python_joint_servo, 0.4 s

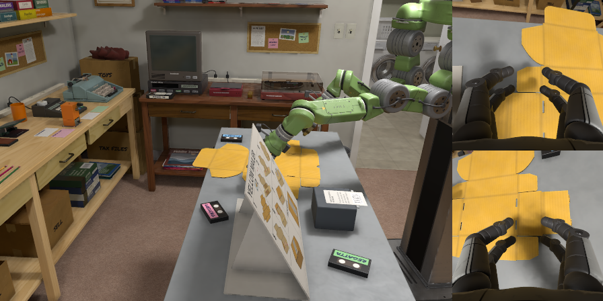R joints -29 -24 69 76 17 -107 164, 547 -27 978, 59 -1 -81, -22 -96 -15, 44, tips 18 -30 146, 18 30 146, -18 30 146, -18 -30 146. L joints 10 34 54 1 43 -70 81, 777 232 946, 54 -26 -80, -25 -96 14, 45, tips 18 31 146, 18 -31 146, -18 -31 146, -18 31 146. Torso joints 717. Base. Camera 961 1432 1522, -6 -91 -40, -100 6 1
right.servo_j([-0.499, -0.410, 1.200, 1.319, 0.297, -1.862, 2.858])
right.gripper.move(0.044)
right.move_thumb(0.018, -0.030, 0.146)
right.move_index(0.018, 0.030, 0.146)
right.move_middle(-0.018, 0.030, 0.146)
right.move_ring(-0.018, -0.030, 0.146)
left.servo_j([0.174, 0.589, 0.942, 0.020, 0.753, -1.226, 1.408])
left.gripper.move(0.045)
left.move_thumb(0.018, 0.031, 0.146)
left.move_index(0.018, -0.031, 0.146)
left.move_middle(-0.018, -0.031, 0.146)
left.move_ring(-0.018, 0.031, 0.146)
torso.move(0.717)
base.move(0.000, 0.000, 0.000)

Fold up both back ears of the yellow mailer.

right.servo_j([-0.521, -0.397, 1.135, 1.279, 0.235, -1.781, 2.873])
right.move_index(0.018, 0.029, 0.146)
left.servo_j([0.171, 0.600, 0.922, 0.021, 0.741, -1.224, 1.416])
left.move_thumb(0.018, 0.030, 0.146)
